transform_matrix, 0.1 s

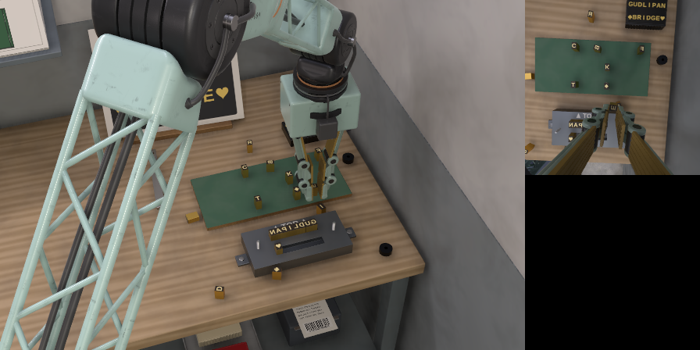R 863 143 89, 1 0 -100, 75 -67 0, 15. Base. Camera 30 -366 1077, 57 43 -70, 59 -81 -1
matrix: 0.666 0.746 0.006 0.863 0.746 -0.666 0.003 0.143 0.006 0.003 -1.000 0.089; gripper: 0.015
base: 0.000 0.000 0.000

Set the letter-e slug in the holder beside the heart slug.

matrix: 0.378 0.926 -0.002 0.841 0.926 -0.378 -0.006 0.138 -0.006 0.000 -1.000 0.089; gripper: 0.000
